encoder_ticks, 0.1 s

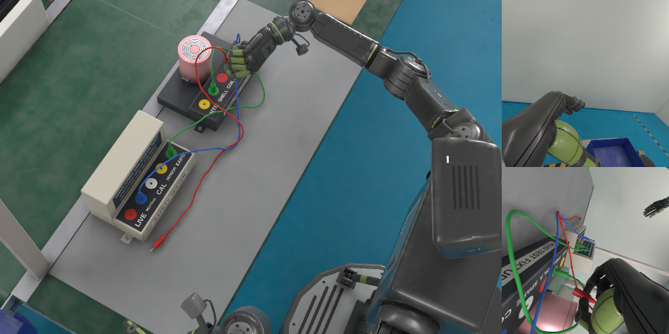R joints 43 45 -24 61 119 -65 -149, 637 -325 130, 88 29 -37, -28 96 6, 0, tips 19 35 106, 19 56 108, 6 45 62, -10 43 56, -22 42 51. L joints -8 108 41 122 55 -94 141, 452 443 465, 86 5 -51, 1 -100 -8, 96, tips 15 12 123, 21 -106 124, 4 -106 125, -13 -107 122, -28 -104 102. Torso joints 351. Base. Camera 216 529 1546, 15 -40 -90, -90 -42 3
2540,2560,1774,2741,3400,1310,356,0,19,35,106,19,56,108,6,45,62,-10,43,56,-22,42,51,1955,3279,2519,3441,2669,973,3655,96,15,12,123,21,-106,124,4,-106,125,-13,-107,122,-28,-104,102,351,0,0,2048

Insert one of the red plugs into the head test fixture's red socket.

2554,2525,1775,2678,3394,1295,297,0,19,49,99,22,43,99,6,45,62,-10,42,56,-22,42,51,1956,3279,2519,3441,2669,973,3654,96,15,12,123,21,-106,124,4,-106,125,-13,-107,122,-28,-104,102,351,0,0,2048
